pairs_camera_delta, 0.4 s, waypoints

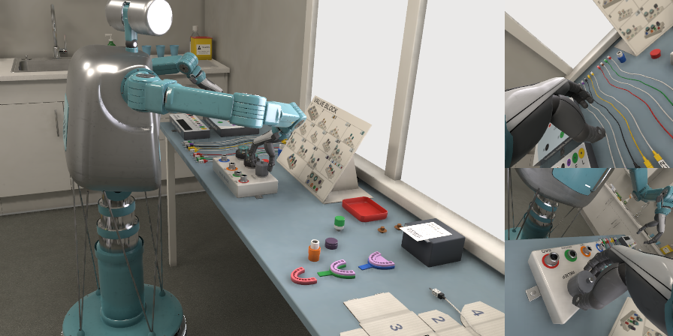R 34 -10 1771, -4 93 37, -74 -27 61, 53, tips 15 13 124, 24 81 126, 7 81 126. L -163 -242 2147, -4 93 36, -93 10 -35, 54, tips 15 -12 124, 24 -81 125, 6 -81 125. Base. Camera 716, 3 -93 -36

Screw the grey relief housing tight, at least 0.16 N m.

R: position x=-2 y=+0 z=+1 rotation rx=+1.6 ry=-46.9 rz=-18.4 grip=+1 thumb thumb_x=-1 thumb_y=-1 thumb_z=+0 index index_x=+0 index_y=+0 index_z=+0 middle middle_x=+0 middle_y=+0 middle_z=+0 | L: position x=+0 y=+0 z=+0 rotation rx=+0.1 ry=+0.1 rz=-0.4 grip=+1 index index_x=+0 index_y=+1 index_z=+0 middle middle_x=+0 middle_y=+0 middle_z=+0 | base forward=+0 left=+1 turn_left=+0.0
